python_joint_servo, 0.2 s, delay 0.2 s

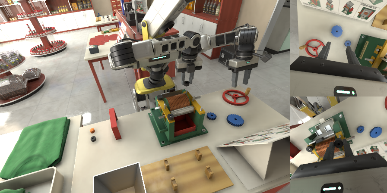R joints 116 -3 -87 102 -64 86 -66, 256 98 243, 0 0 -100, 14 99 0, 28. L joints 129 83 -107 128 -82 96 48, 344 327 233, 20 1 -98, 4 -100 0, 50. Torso joints 380. Base. Camera 810 -192 661, -77 10 -63, 21 97 -11
right.servo_j([2.025, -0.061, -1.518, 1.783, -1.119, 1.501, -1.160])
right.gripper.move(0.028)
left.servo_j([2.250, 1.448, -1.875, 2.241, -1.429, 1.672, 0.830])
left.gripper.move(0.050)
torso.move(0.380)
base.move(0.000, 0.000, 0.000)

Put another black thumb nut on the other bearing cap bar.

right.servo_j([1.982, -0.076, -1.563, 1.803, -1.173, 1.451, -1.156])
right.gripper.move(0.000)
left.servo_j([2.250, 1.449, -1.875, 2.241, -1.429, 1.671, 0.828])
